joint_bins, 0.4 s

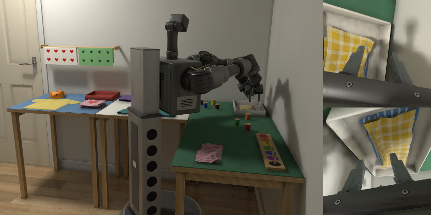R joints 101 -9 -120 48 -41 16 107, 737 76 867, 41 35 -84, -78 62 -12, 48. L joints 99 8 -123 42 -46 4 7, 837 220 866, 60 3 -80, 65 -60 47, 48. Torso joints 604. Base. Camera -734 -1478 1332, 43 87 -25, 90 -44 1

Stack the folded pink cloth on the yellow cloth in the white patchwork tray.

134 124 132 128 119 135 131 112 136 134 130 140 118 129 129 112 128 128 128 128
